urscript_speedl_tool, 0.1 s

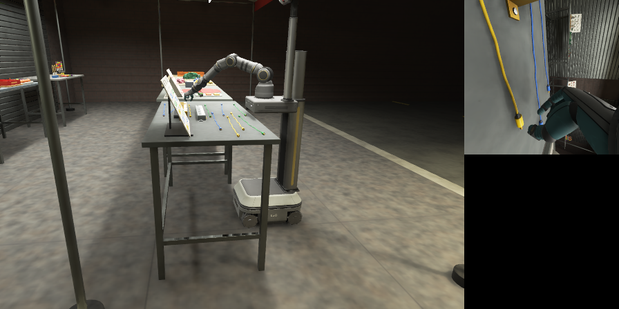R -351 335 2472, -11 77 63, -99 0 -17, 13, tips 12 21 104, 13 57 105, 5 37 63. Base. Camera 1203, 1 31 95, 100 -2 0

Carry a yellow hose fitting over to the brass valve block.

speedl(in_tool([0.034, -0.009, 0.063, 0.00, 0.00, 0.00]), a=5)
rq_move(214)
set_thumb([0.000, 0.000, 0.000])
set_index([0.000, 0.000, 0.000])
set_middle([0.000, 0.000, 0.000])
set_base([0.000, 0.000, 0.00])
